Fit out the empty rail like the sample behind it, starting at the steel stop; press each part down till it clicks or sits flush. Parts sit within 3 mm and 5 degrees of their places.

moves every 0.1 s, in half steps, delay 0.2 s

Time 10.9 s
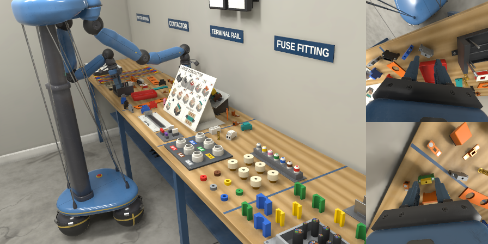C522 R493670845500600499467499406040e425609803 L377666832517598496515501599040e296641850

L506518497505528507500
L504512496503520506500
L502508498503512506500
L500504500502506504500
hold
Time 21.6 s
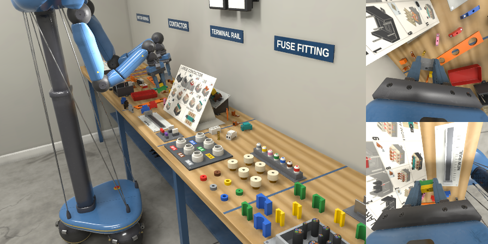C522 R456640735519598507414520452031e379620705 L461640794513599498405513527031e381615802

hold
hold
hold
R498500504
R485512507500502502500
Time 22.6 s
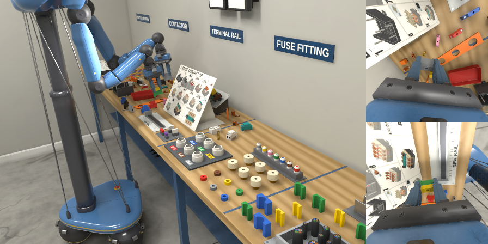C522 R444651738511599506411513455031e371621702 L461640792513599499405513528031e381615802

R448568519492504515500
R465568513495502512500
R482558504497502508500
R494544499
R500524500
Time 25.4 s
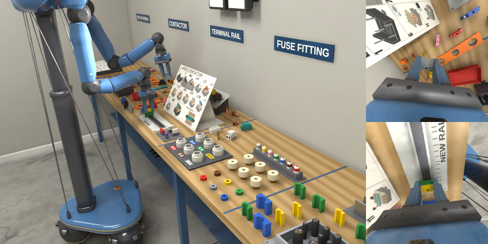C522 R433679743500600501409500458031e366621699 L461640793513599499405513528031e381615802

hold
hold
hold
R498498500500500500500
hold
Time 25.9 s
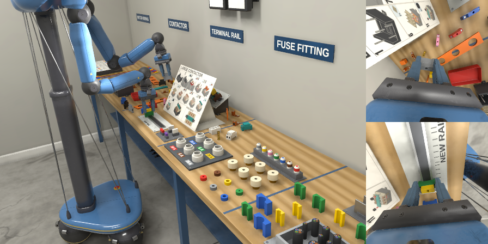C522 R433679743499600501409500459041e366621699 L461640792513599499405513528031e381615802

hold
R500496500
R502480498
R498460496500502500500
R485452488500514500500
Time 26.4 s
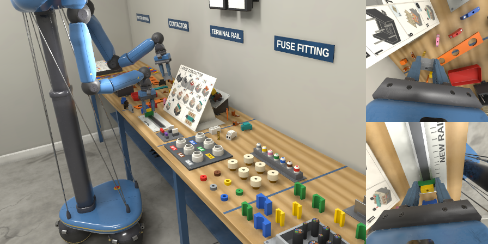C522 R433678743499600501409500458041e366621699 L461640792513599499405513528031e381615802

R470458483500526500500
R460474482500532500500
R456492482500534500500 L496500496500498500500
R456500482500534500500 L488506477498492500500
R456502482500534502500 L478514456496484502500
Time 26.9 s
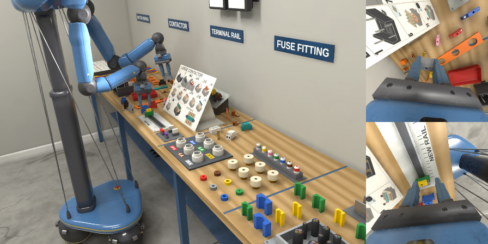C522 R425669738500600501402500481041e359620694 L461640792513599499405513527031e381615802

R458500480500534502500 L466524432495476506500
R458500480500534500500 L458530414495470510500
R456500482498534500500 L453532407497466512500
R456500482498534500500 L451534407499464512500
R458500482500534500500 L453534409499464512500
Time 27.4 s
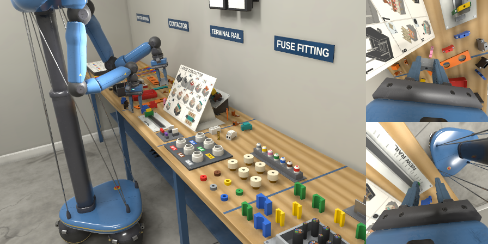C522 R414669734500600501401500511041e348617686 L453646775509600498401509506031e376616797

R458502482500534500500 L455532409501466510500
R458502482500534500500 L455532407501466508500
R459500484500532500500 L457536409500466504500
R467500487500526502500 L462546420498468502500
R477500490500518502500 L470558437498474500500
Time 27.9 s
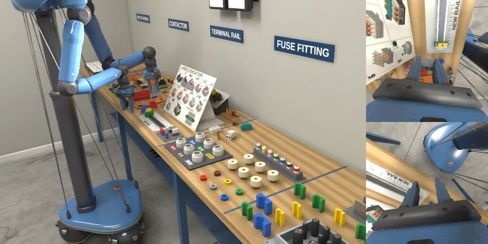C522 R402669728500600500410500543041e340613676 L440656749500600501404500473031e374615789

R488500495500510500500 L483560464
L495550489498496500500
R500500502 L502528500
L502508502500500500500
L500500502
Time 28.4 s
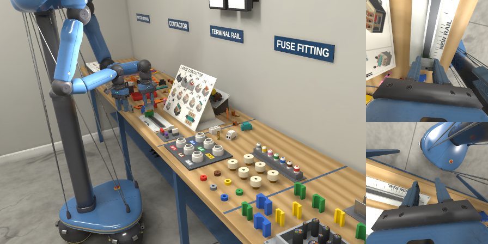C522 R398669726500600500415500553041e338611673 L434670738499600500409499458031e372616788

hold
hold
hold
hold
L499514506
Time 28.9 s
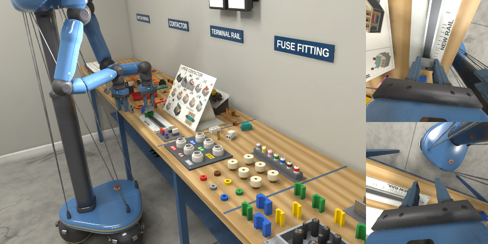C522 R397669726500600500415500553041e338611673 L435670738499600500409500458031e372616788

L497530510
L495534508
L495530506
L498524504
L500518500
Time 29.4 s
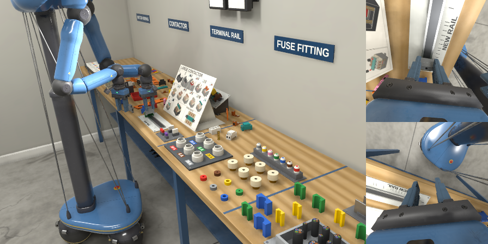C522 R398669727500600500415500553041e338611673 L434677740499600500409499458031e371616789

L500516500
L500522500
L500528500498500500500
L500532500
L500520500
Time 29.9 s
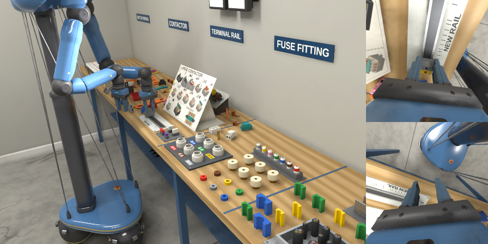C522 R397669727500600500415500553041e338611673 L434679740499600501409500458031e372616788

L500506500
L500504500
hold
hold
L500498500500500500500
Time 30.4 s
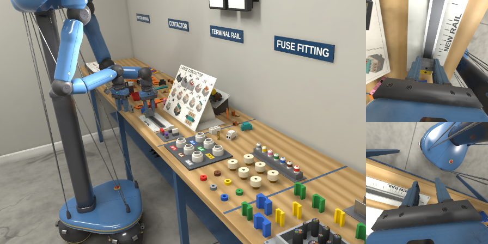C522 R398669726500600500415500553041e338612673 L434679740499600501409500458031e371616789

hold
hold
hold
L500500500500500500510
hold
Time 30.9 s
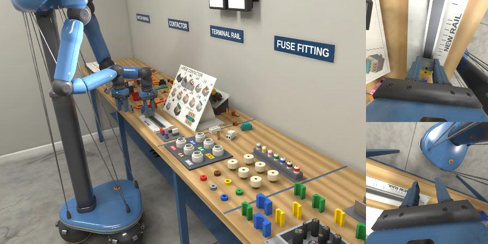C522 R398669726500600500415500553041e338611673 L434679740499600501409500458031e371616789

hold
hold
hold
hold
hold
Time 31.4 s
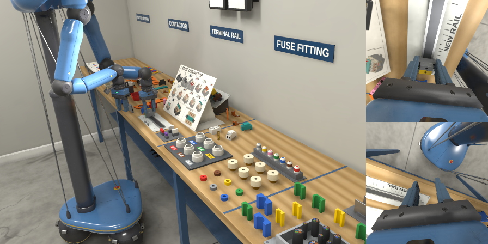C522 R398669727500600500415500553041e338611673 L434679740499600501409500458041e371616789

hold
L498498500
L500482498498500500500
L502464498
L505454507500512500500
L508454519500526500500
L511468529500532500500
L511486535500534500500
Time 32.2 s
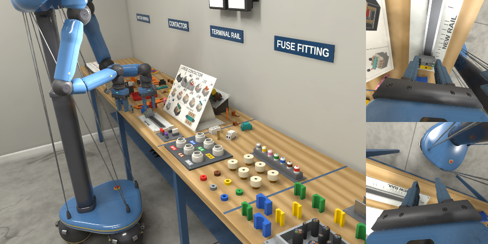C522 R398669727500600500415500553041e338611673 L435671741500600500407500464041e371616789

L511496535500536500500
L511498535500536500500
L511498535500536500500
L511498535500536500500
L511498535500536500500
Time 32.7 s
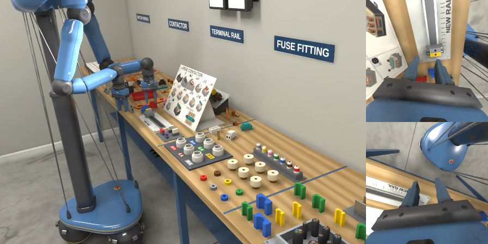C522 R398669727500600500415500553041e338611673 L438668752499600499400499501041e370617793

L511498535502536500500
L513498535502536498500
L512496537500536498500
L510496537500536500500
L512498537500536500500
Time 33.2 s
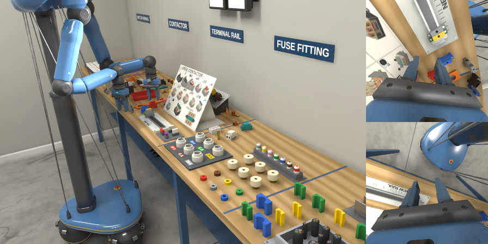C522 R398669727500600500415500553041e338611673 L441667761500600500405500532041e370618796

L512500537500536500500
L512500537502534500500
L514498538502536500500
L516498540500536500500
L516498540500536500500
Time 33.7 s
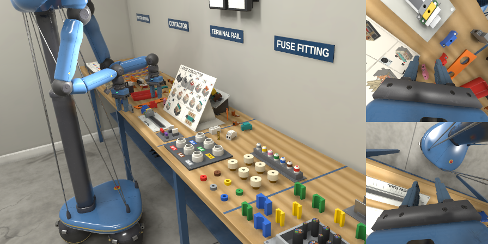C522 R398669727500600500415500553041e338611673 L445667772500600500424500565041e370618799

R500500502 L516500540500536500500
R500500520500506500500 L518500540500536500500
R502500544500512500500 L520500540500536500500
R501500570500520500500 L522500540502536500500
R501502593500526500500 L522500540502536498500
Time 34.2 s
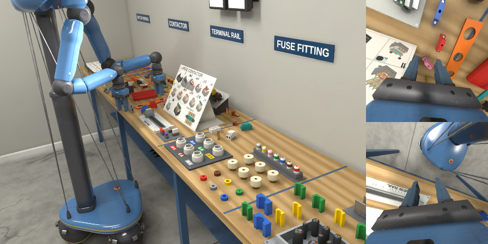C522 R398669731500600500418500557041e343613673 L450667783499600499451500587041e373617801

R504502605502530502500 L522502540500536498500
R504500607502530502500 L524502543500536500500
R502500605500530500500 L526502543500536500500
R500500602500530500500 L526500543500534500500
R500500584502524500500 L526502543500536500500
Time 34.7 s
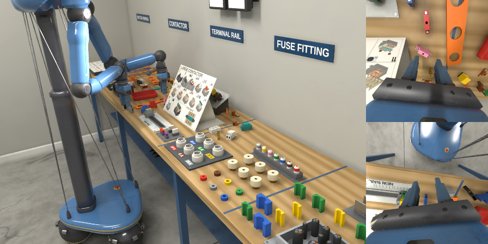C522 R398670759500600500436500577041e362620689 L457667795500600500485500599041e378616803

R500500560502518500500 L528502541500536500500
R501500534 L528502541502536500500
L530502541502536498500
L532504541500536498500
R500500498500502500500 L532502541500536500500
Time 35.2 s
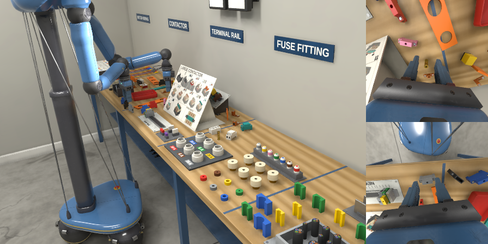C522 R398670774500600500448500585041e368621700 L464668807500600500519500598041e385613806

L534504542500536500500
L534504542500534500500
L534504542502534498500
L534504542502534498500
L529502533500528500500
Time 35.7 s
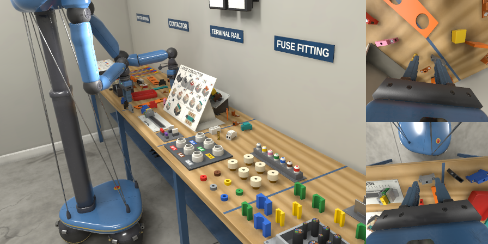C522 R398670774500600500449500586041e368621700 L474669819500600500551500586041e395608811

L522500524500522500500
L511500513500512500500
hold
hold
hold
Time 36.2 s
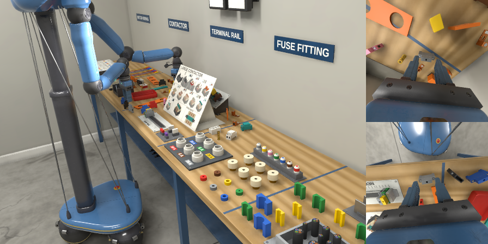C522 R398670774500600500449500586041e368621700 L479670825499600500565501576041e400604814

L500500500
hold
hold
R500514498 L500514498
R500528498500498500500 L498530498500500498500
R500534498 L498534498
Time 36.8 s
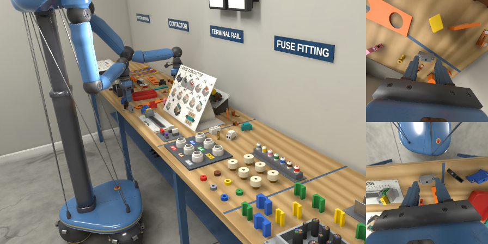C522 R398671774500600500449500586041e368621700 L479671824500600500565500576041e401604813

R502532500 L498532500
R502530500 L500530500
R500526500 L500526500
L500514500
R498502500
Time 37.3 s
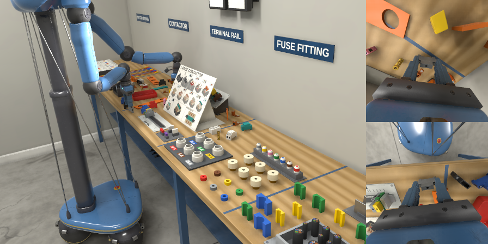C522 R399679773500600500448500585041e368621700 L479680824500600500565500576041e401603814

hold
R500500500
R500500500500500500460 L500500500500500500460
hold
hold
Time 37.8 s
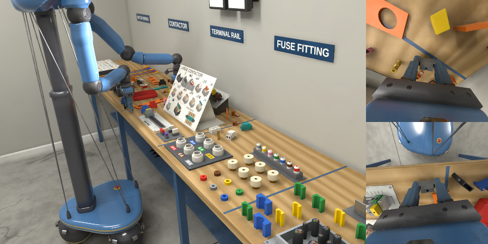C522 R399680773500600500448500585041e368621700 L479681824500600500565500576041e402603814

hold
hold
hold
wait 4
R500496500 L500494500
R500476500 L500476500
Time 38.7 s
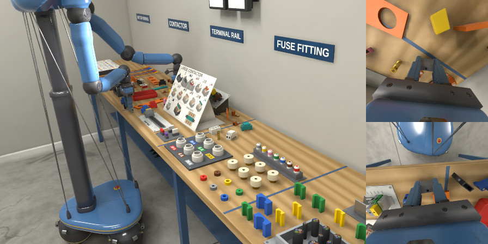C522 R399680773500600500448500585031e368621700 L479681824500600500565500576031e402603814

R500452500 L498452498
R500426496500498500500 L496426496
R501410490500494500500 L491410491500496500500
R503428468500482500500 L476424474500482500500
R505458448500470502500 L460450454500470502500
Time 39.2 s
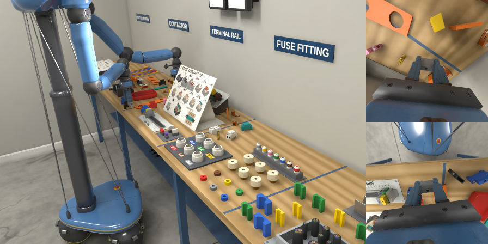C522 R399663772500600501444499583032e368621700 L478663823501600500562499578031e398606813

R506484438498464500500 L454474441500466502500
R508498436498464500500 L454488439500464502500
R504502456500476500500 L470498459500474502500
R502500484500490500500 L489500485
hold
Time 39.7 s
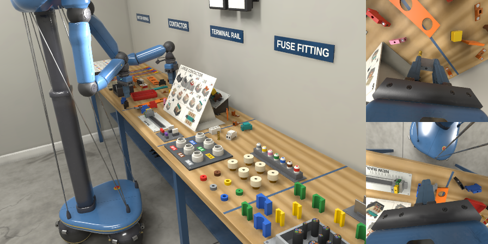C522 R400660757500600501424499565000e362620690 L467658810500600501539499592031e389611807

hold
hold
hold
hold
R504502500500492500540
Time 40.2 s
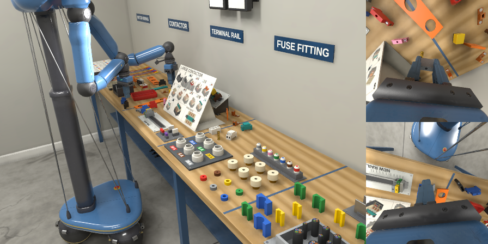C522 R401660758499600500424499564000e362620690 L468658810500600500539500592031e389611807

R514504503500482500500
R522508506500474500500
R525510507500466500500
R525510507500464500500
R525510507500464498500
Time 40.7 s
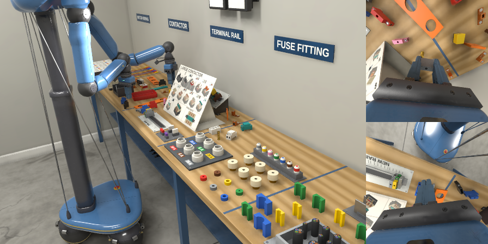C522 R406662759499600500411499545022e363620693 L468658810500600500539500592031e389611807

R526512505500464498500
R528512505500464500500
R527510507500462500500
R525510507500462498500
R525510507500464498500
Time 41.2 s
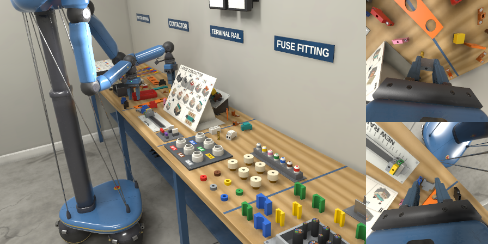C522 R412665761499600500401499514040e366621698 L468658810500600500539500592031e389611807

R525512507500464500500
R527510507500464500500
R527510507500464500500
R526512505500464500500
R525510507500466498500
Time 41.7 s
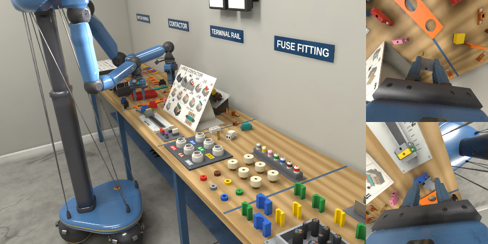C522 R420668762499600500402499479040e369621702 L468658810500600500539500592031e389611807

R520508506500472498500
R514504503500480500500
R508502501500490500500
hold
hold
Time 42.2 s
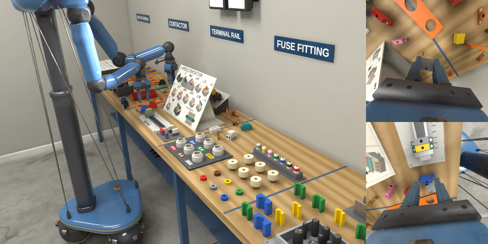C522 R425670764500600500410500457040e372621705 L468658810500600500539500592031e389611807

R498498500
hold
hold
hold
R500514500
R500528500
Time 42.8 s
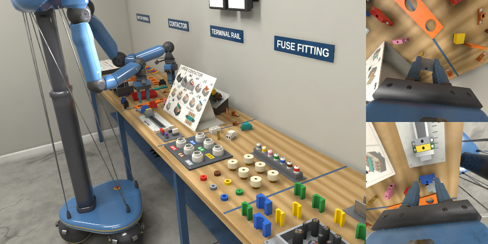C522 R425670764500600500410500457040e372621705 L468658810500600500539500592031e389611807

R502532502
R502532502
R500530500
R498524500
R498514500
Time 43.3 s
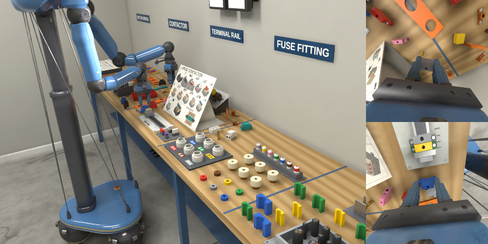C522 R425679764500600500410500457040e372621705 L468658810500600500539500592031e389611807

R500504500500498500500
hold
hold
R500498500500500500460
hold
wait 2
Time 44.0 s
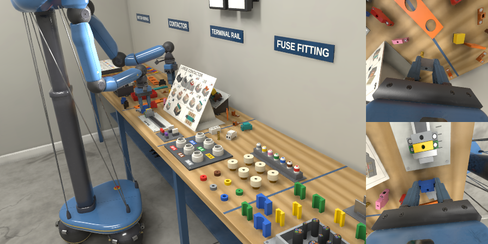C522 R425680764500600500410500457040e372621705 L468658810500600500539500592031e389611807

hold
hold
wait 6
R498496500 L498498498500498500500
R498480500 L489496485500492500500
R500458498 L479494468500484500500
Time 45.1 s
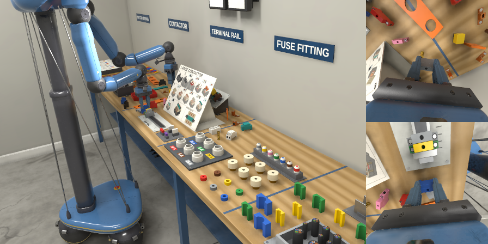C522 R425680764500600500410500457031e372621704 L468658810500600500539500592031e389611807

R500432496 L468494453500476500500
R495416489 L465492442500468500500
R486428462 L463492442500464500500
R478452434 L467494445498464500500
R472476415 L471496447498464500500
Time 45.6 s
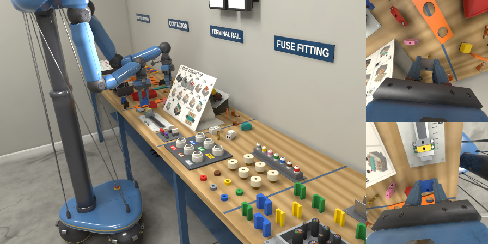C522 R424663760500600500410500457031e370621703 L460656797500600501514499599031e382614803

R469494405500500500500 L475496449500466500500
R469502403 L476498453500466500500
R469504405 L478498456498464500500
R469502407 L480500458498464500500
R469502407 L482500460500464502500
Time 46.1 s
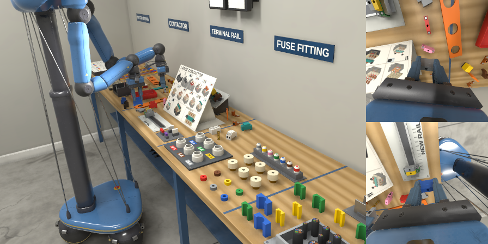C522 R416660734500600501410500457031e352619689 L453656783500600500480500598031e377616800

R471502407 L484500462500464502500
R471502411 L484500462500464500500
R477502429 L484502462498466500500
R485502450 L485502464498466500500
R492500475 L487502467500464500500
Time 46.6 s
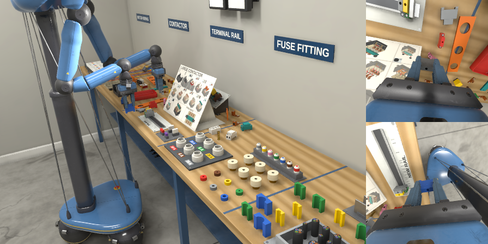C522 R408660712500600501410500457031e331613691 L448656773500600501451499587031e375616797

R499500492 L489502467500464500500
L491502467500464500500
L489502467498464500500
L489502467498466500500
L489502469500466500500
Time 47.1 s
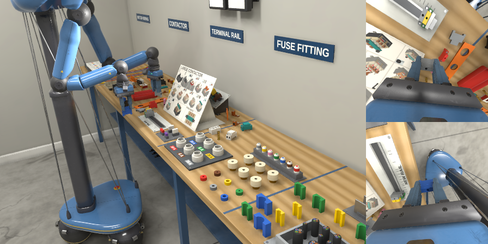C522 R407661707500600500410500457031e329612693 L445657764500600500424500565031e374616795

L489502469500464500500
L489504469500464500500
L491504469500464500500
L491502471498464500500
L491502471498466500500
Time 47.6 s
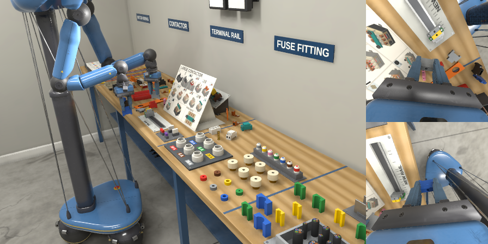C522 R407661707500600500410500457031e329612693 L442658755500600500407500536031e374616792

L489504471500466500500
L489502469500464500500
L491502471500464500500
L491502471500464500500
L491502471500464500500
